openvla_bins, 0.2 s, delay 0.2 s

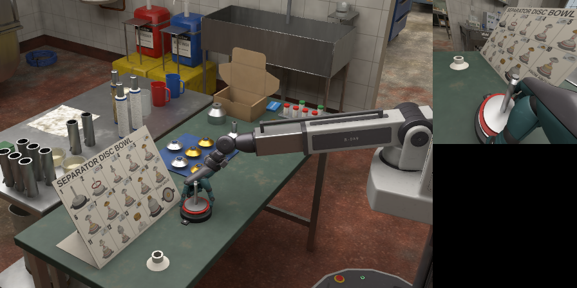R -71 208 1691, 2 99 10, -100 3 -7, 55, tips 15 -4 122, 15 100 120, 7 33 70, -8 29 64, -17 31 56. Base. Camera 1077, 1 -86 -51

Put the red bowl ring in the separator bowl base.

128 128 129 128 128 128 160 128 126 128 128 128 128 128 128 128 128 128 128 128 128 128 128 128 128
